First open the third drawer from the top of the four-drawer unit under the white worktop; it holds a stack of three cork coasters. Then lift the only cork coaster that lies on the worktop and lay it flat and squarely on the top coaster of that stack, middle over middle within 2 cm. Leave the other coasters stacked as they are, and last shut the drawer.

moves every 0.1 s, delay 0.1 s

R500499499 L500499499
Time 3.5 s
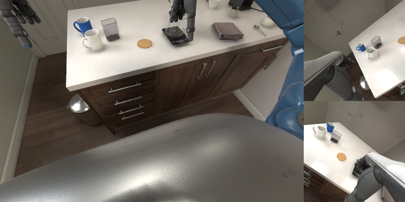C558 R533567391500600500466500594136t521485675i530648677m506649678r482650673l460647646e641559341 L397553358500600500534500406136t521516675i530351677m506351678r482350673l460353646e332539257

Li499500500m500502500
Li497500500m500528498r500515502l500503502
L500499498i495500500m500562479r500559491l502532509
Li494500499m502575446r502583458l508576494
Li495500500m503551441r504567425l510584453
Lm502520460r503529441l506547435
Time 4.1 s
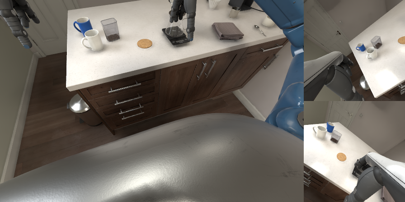C558 R533567391499600500466500594136t521485675i530648677m506649678r482650673l460647646e641559340 L397553358500600500534500406102t521516675i523355678m507429637r484430643l466417648e332539257

Lr501505474l501510455
Lm501501491r500500496l500499481
Lr500499494l501500493
Lm500500496r500500497l501500497
Lr500500497l500500499
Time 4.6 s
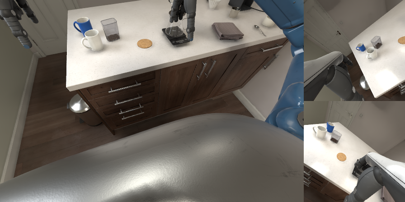C558 R533567391499600500466500594136t521485675i530648677m506649678r482650673l460647646e641559340 L397553358500600500534500406099t521516675i522352676m509438606r486444596l470445585e332539257

Ri499500500m500498500 Lr500499498
Ri497500500m500473498r500485502l500497502 Lr500499498
Ri494500500m501437479r501441491l502469509
Ri493500499m502425446r502417458l508424494
Rm503449440r503434425l510416453
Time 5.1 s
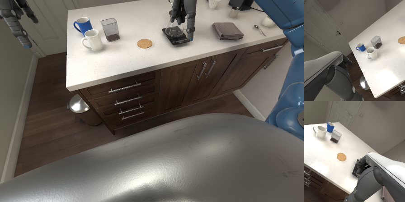C558 R534567391500600500466500594108t521484675i524647677m507581651r483585658l464604654e641559340 L397553358500600500534500406100t521516675i522352676m509438606r486443594l469445585e332539257

Rm502480460r502472437l507450436
Rm501496486r501496470l501489453
Rm500499492l500501483
Rm500500494r500500497l501500497
Rl501500497
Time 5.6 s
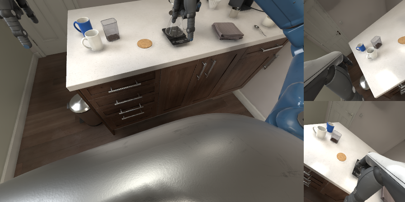C558 R533567391500600500466500594097t521484675i522643678m509562607r485557595l470554589e641559341 L397553358500600500534500406100t521516675i522352676m509438606r486443594l469445585e332539257

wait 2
Rl500501498
hold
Ri500501500 Li500503501
R497502496501497500500t500503501i500498500 Lt500496501i500511502
R493508492501492501500t500507501i500494500 Lt500493502i500513502
R489514487501487502500t500510501i500492500 Lt500491501i500513501
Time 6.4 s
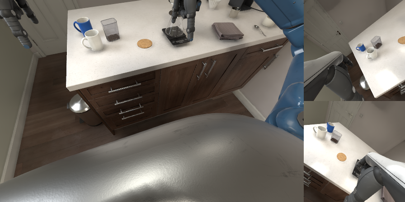C558 R533568390499600500463499593094t522486676i522641678m509562606r485557594l469555585e642560340 L397553358500600500534500406093t522513676i522360678m509438606r486443594l469445585e332539257

R487517485502484503500t500510500i500491500 Lt500490500i500510500
R486520484502482503500t500510500i500491500 Lt500490500i500510500
R485521483502481503500t500510500i500490500 Lt499490500i499510500
R485521484501481504500t500510500i500490500 Lt499490500i499510500
R485521483500481504500t500510500i500490500 Lt500489500i500504500
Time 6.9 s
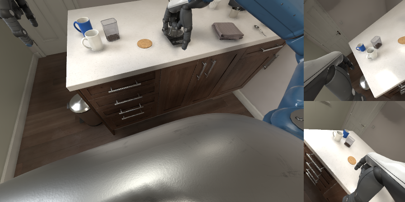C558 R525579383496600503436495577069t522503677i522625678m509562606r485557594l469555585e647563333 L397553358500600500534500406067t521497677i521378678m509438606r486443594l469445585e332539257

R485521483500481505500t500511500i500490500 Lt500490500i500504500
R484521483501482505500t500511500i500490500 Lt500499500i500504500r500500499l501500499
R484523483501482505500t500511500i500489500 Lt501489500i501516499m500500496r500499496l501499497
R483526482501481505500t500510500i500489500 Lt500499500i500500499m501500500r500500499l501500500
R483530482501482506500t500510500i500489500 Lt500497500i500495500m500500501r500500501l500500501
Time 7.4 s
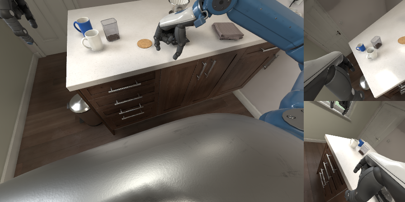C558 R517590375489599501415490551043t522521677i522608678m509562606r485557594l469555585e650568329 L397553358500600500534500406047t522483677i522392678m509438603r486443592l470444583e332539257

R482534480501482507500t500510500i500494500
R481539478501483508500t499510500i499495500
R480544478501486510500t500499500
R481548478502490511500t501507499i501487498m500500497r500501498l501500498
R483550478503493512500t500501500i500497500m500500499r500501500l501500500e506516485
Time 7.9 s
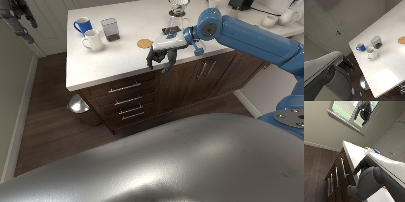C558 R506610364476597499406477524027t521531677i521598678m509562606r485557593l469555584e652576324 L397553358500600500534500406051t521483677i521384678m509438605r486443594l470445585e332539257

R485551479503497512500t500504500m500500501r500500501e506514485
R486552480504501513500t500504499i500497499m500500501r500500501e505518483
R488551482504504513500t501514497i502486496m500500496r500501496l500501497
R489548484504505512500t499500500i499502500m500500501r500500501l501500500
R490543487504506510500m500500502r500500502l500500501e498529484
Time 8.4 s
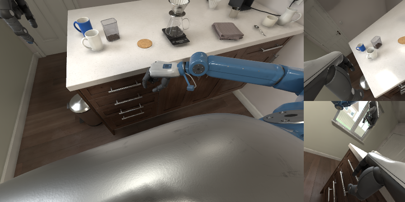C558 R498636356457590504412457521009t522543675i523586676m509561602r486558591l470556583e655585315 L397553358500600500534500406051t521483677i521384678m509438605r486443594l470445585e332539257

R491539489503506509500t499494502e495534482
R492536492503505508500t500498501e494540477
R492535493504505508500e491546471
R491535495504506507500
R491536496504507507500l501500500
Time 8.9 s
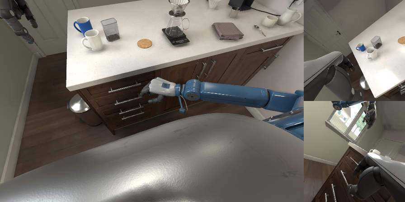C558 R492655352444582514423442526021t521537677i521596678m509562605r486557594l469556585e652605302 L397553358500600500534500406051t521483677i521384678m509438605r486443594l470445585e332539257

R491538497504508508500
R490543498505509509500
R489549499506511509500
R487554500507512509500
R486556502507513510500
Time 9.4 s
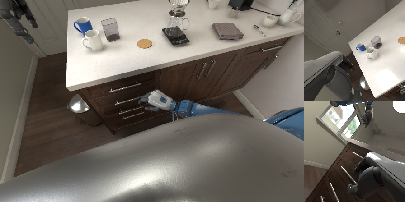C558 R487676353435570529437429532021t521537677i521596678m509562606r486557594l470556585e639632278 L397553358500600500534500406051t521483677i521384678m509438605r486443594l470445585e332539258

R486556503508513510500
R485556503508514509500
R486548502507512507500
R489537501506510506500
R494522501
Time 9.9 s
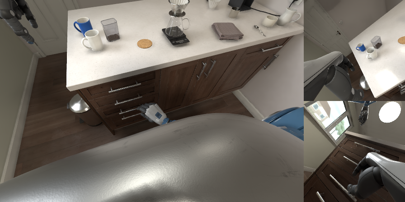C558 R480703357433554551458416533021t521537677i521596678m509562606r486557594l470556585e615652260 L397553358500600500534500406051t521483677i521384678m509438605r486443594l470445585e333539258

R497509500
R500500501500501499500
hold
hold
hold
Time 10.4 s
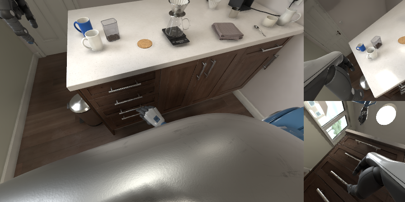C558 R479707358434552555460414533021t521537677i521596678m509562606r486557594l470556585e612653258 L397553358500600500534500406051t521483677i521384678m509438605r486443594l470445585e333539258

hold
R500498499 L502498499
hold
hold
hold
R494504508502500503500t500501500
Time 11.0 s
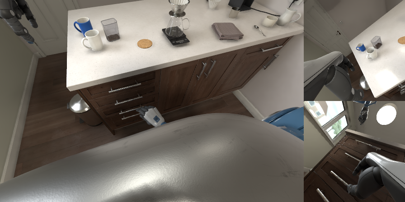C558 R479706357434552555460414533021t521537677i521596678m509562606r486557594l470556585e612653258 L397553358500600500534500406051t521483677i521384678m509438605r486443594l470445585e333539258

R488509517504500505500i500499500
R483513522504500505500
R482513522503500504500
R482512519502499503500 L501498498
R483510516501500501500t500502500i500499500 L501498498
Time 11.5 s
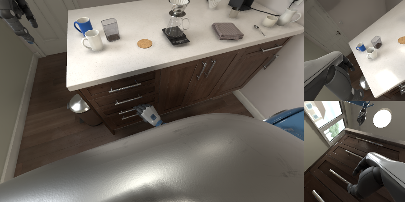C558 R471712368430542558468409527019t521537677i522595678m509562605r486557594l470556585e599658269 L397553358500600500534500406051t521483677i521384678m509438605r486443594l470445585e333539258

R484509513t500505500i500496500
R487508511t500505500
R493504507500500500500t500504500i500496500
R498501502t500503499i500497499r500500499
Rt501511497i501489497m500500496r500500496l500500497
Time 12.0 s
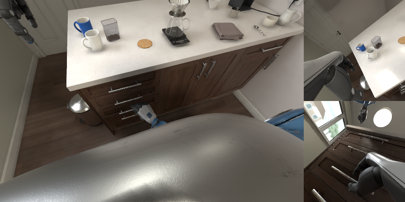C558 R465716372430542558468409527011t522544677i522590678m509561605r486557594l470556585e592660274 L397553358500600500534500406051t521483677i521384678m509438605r486443594l470445585e333539258

Rt500502500i500498500m500501500r500499500l500499500
Rt500496501i500500501m500500501r500500501l500500501
Ri499501502
Ri500498501
Ri500495500
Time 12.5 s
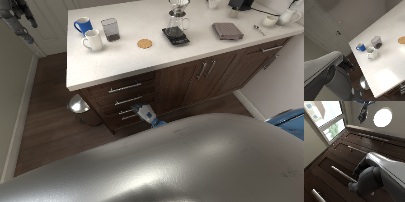C558 R465716372430542558468409527010t522543677i522586678m509561605r486557594l469556585e592660274 L397553358500600500534500406051t521483677i521384678m509438605r486443594l470445585e333539258

Ri501494500
Ri501494500
Ri501494500
Ri501494500
Rt500502500
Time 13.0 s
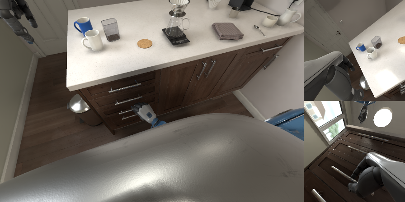C558 R465716372430542558468409527006t522542677i523577679m509561605r486557594l469556585e592660274 L397553358500600500534500406051t521483677i521384678m509438605r486443594l470445585e333539258

Rt500512497i501490496m500500498r500500498l501500498
Rt500502500i500498500m500500501r500499500l501500500
Rt500500501m500500501r500500501
Rt501512497i502487495m500500499r500500499l500500499
Rt502526491i505474488m500499495r500500496l500500496
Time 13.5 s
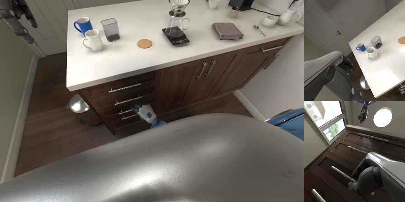C558 R465716372430542558468409527000t522546677i524573678m509562605r486557593l470556584e592660274 L397553358500600500534500406051t521483677i521384678m509438605r486443594l470445585e333539258

Rt503533487i506468483l501501496
R501500497i506470484m500500495r500500496l501501496
R504498490t502533488i506468485m500500495r500500496l501501496
R507497482i506468485m500500496r500501496 L503499500500501500500
R511497472t503532488m500500496r500501496l500501497 L510503507501505500500
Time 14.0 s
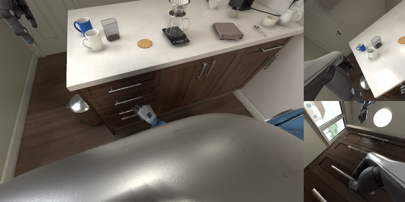C558 R466716370431542558468409527000t522549676i524572678m509561596r486557586l470557577e593660272 L397553358500600500533500406051t521483677i521384678m509438605r486443594l470445585e333539257

R514498463i507466483m500500496r500501496l500501497 L518508517501509500500
R517498453m500500496r500501496l500501497 L526513527502514501500
R519498449m500501497l500501497 L530515533503517501500
R520498446m500501497r499502498l500501498 L533517534503518500500
R521498445e514496479 L535518532503518500500e513514524
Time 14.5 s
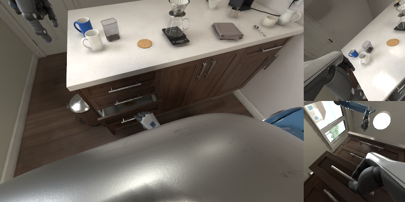C558 R474716349431543558468410528000t522549676i524571678m509562591r486559581l469559573e603657256 L409560372499600502509502400051t521483677i521384678m509438605r486443594l470445585e338544269

R521498444m500502498r499502499e523489466 L539518529504518500500e513514523
R521498444 L541518526505518500500e514515523
R521498444 L543519523504518500500e515516524
R521498445e520486470 L543518521504518500500
R521498446 L545519521504518500500
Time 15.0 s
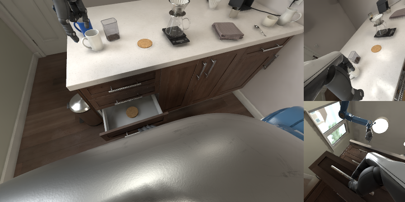C558 R484715321431543559468410528000t523549676i524571678m509564589r485560580l469559573e614651238 L429569387499600506476506403051t521483677i521384678m509438605r486443594l470445585e346548282

R520498448 L545518521505519500500
R516498457 L545519522504518502500
R513497468 L544517524504518503500
R507497483 L543516527504518504500
R503498493t501534487i506469485r500501499 L541516530504517505500
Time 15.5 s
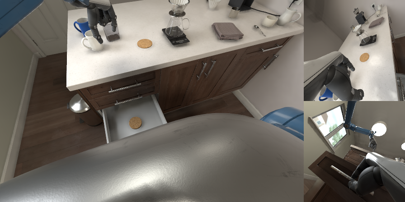C558 R491716302431542559468409528000t524549676i524569677m509564589r485560580l469559573e619645227 L452579400497599512445508417051t521483677i521384678m509438605r486443594l470445585e359555297

R501497499 L539514531505516506500
L538512532506516507500
L536511532507516507500e536499527
L535511533507516507500
L533510533508516507500
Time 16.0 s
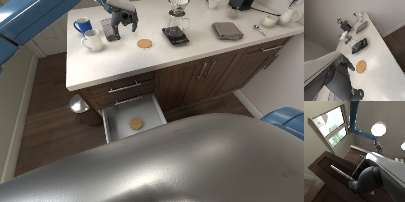C558 R491716302431542558468409527000t524549676i524568677m509564589r486561580l469559572e619645227 L470586418489597521422504437051t521483677i521384678m509438605r486443594l470445585e378555312

L533511533508515507500
L531511533509515507500
L530510531509515507500
Rt499534486i506471485 L524508525508512505500
L518505518506509503500
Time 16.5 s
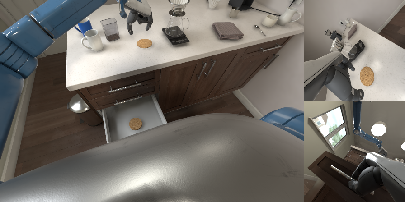C558 R490716302431542558468409527000t524549676i524568677m509564589r486561580l469559572e618645227 L486592435484592535408500460051t521483677i521384678m509438605r486443594l470445585e398556322

L508502509504505502500
L502500502
hold
L500498498
hold
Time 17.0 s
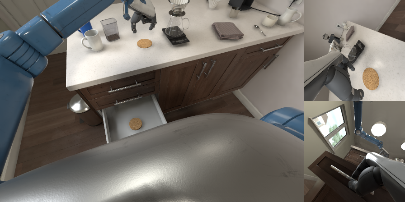C558 R490716302431542558468409527000t524549676i524568677m509564589r486561580l469559572e618645227 L488593438484591539407499464051t521483677i521384678m509438605r486443594l470445585e401557323

hold
L499498498
hold
hold
hold
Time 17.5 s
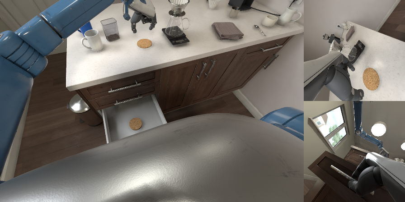C558 R490716302431542558468409527000t524549676i524568677m509564589r486561580l469559572e618645227 L488593438484591539407499464051t521483677i521384678m509438605r486443594l470445585e401557323

L500507507e507503501
L500516516e516505505
L501524523e523509506
L501525523e524513505
L501523517e520512504
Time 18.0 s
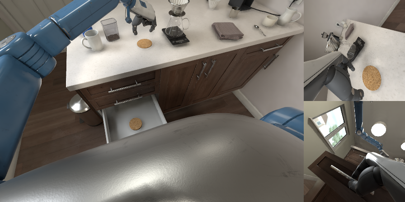C558 R490716302431542558468409527000t524549676i524568677m509564589r486561580l469559572e618645227 L488602446484591538407499464051t521483677i521384678m509438605r486443594l470445585e408560326

Rt498534486i506472486 L500522509e512512501
L499518503e505511499
L499515500
L500509498
hold
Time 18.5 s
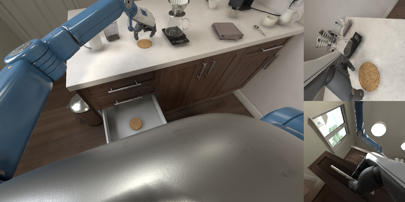C558 R490716302431542558468409527000t524549676i524568677m509564589r486561580l469559572e618645227 L489612449484591539407499464051t521483677i521384678m509438605r486443594l470445585e411564326

hold
hold
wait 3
L498498499
hold
Rt497534486
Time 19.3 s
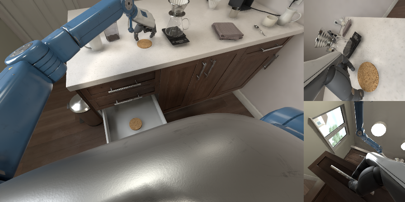C558 R490716302431542558468409527000t524549676i524568677m509564589r486561580l469559572e618645227 L488612450484591539407499464051t521483677i521384678m509438605r486443594l470445585e411565326

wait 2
L500500498
L500502498
hold
L499500498
hold
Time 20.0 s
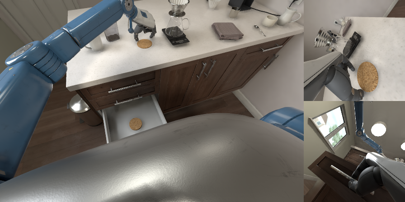C558 R490716302430542558468409527000t523549676i524568677m509564589r486561580l469559572e618645227 L488613449484591539407500464051t521483677i521384678m509438605r486443594l470445585e411565326

hold
L501500492498500499500
L504500485496500499500
L507500477495500498500
L510500471493500498500
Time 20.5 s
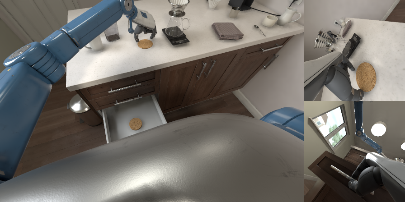C558 R490716302430542558468409527000t523549676i524568677m509564589r486561580l469559572e618645227 L490613444486592536407500464051t521483677i521383678m509438605r486443594l470445585e409566325

L511500465491500497500e492502498
L513500461489501496500i501501500e493503498
L513500459488500496500e493504497
L514500459488500496500t502500499e495504498
L514501459488500496500
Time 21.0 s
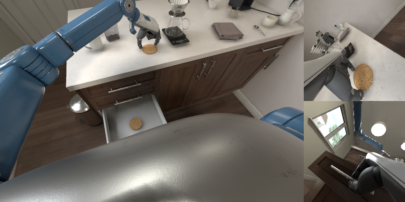C558 R490716302430542558468409527000t523549676i524568677m509564589r486561580l469559572e618645227 L497613425492598520407500464051t520483677i521384678m509438605r486443594l470445585e402567323

L514501460488501496500
Rt496534486i505472486 L513501462489501497500t501500500
L511501466490500497500
L509501471491500498500
L507501476492500498500i501501500
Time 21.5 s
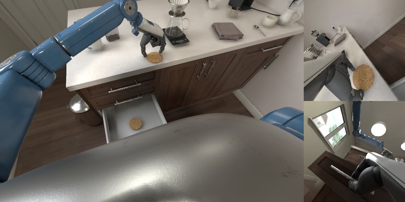C558 R490716302430542558468409527000t523549676i525568677m509564589r486561580l469559572e618645227 L504613407499600505407501463051t522484676i521384678m509438605r486443594l470445585e399571321

L505501485t499500501
L502501493497501500500
hold
Lt500499500
L500501497i501500501
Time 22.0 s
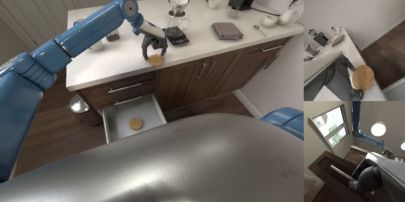C558 R490716302430542558468409527000t523549676i525568677m509564589r486561580l469559572e618645227 L505613404500600500407500464051t521484677i521384678m509438605r486443594l470445585e399572321

L500500495
L501499492t501499500e499499500
L502499490e498497500
L502499490
L503500490
